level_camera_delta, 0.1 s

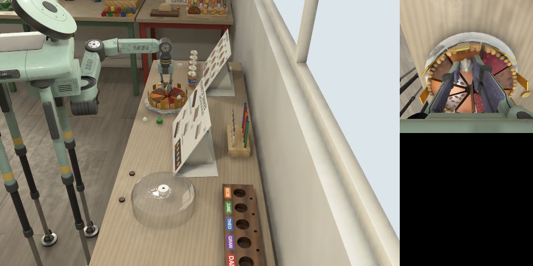R -170 975 1877, 0 100 0, 100 0 -3, 24. Base. Camera 1045, 1 57 82, 100 -2 0

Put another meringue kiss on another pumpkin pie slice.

R500501500500500501515 B500500500
